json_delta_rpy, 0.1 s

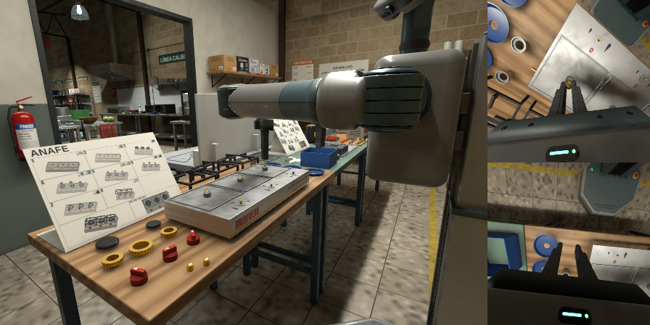R 399 -361 170, 0 1 -100, 4 100 1, 32. L 583 -171 134, 0 0 -100, -69 72 0, 13. Base. Camera 8 813 375, 56 -80 -23, -82 -57 -3

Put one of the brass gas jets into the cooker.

{"left": {"position": {"x": -0.4, "y": 1.0, "z": -0.1}, "grip": 0.00}}
